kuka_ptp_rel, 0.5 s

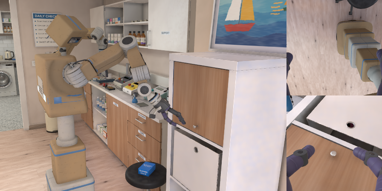R joints 120 3 117 118 52 -30 53, 419 -569 1159, 62 -32 -72, 0 91 -41, 59, tips 0 -39 146, 0 37 146. L joints 143 34 -118 106 -84 41 -116, 351 280 1284, 0 0 -100, 0 -100 0, 126, tips 0 75 146, 0 -74 147. Torso joints 662. Camera -287 -1518 1578, 46 85 -24, 88 -48 0

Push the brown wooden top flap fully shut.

END
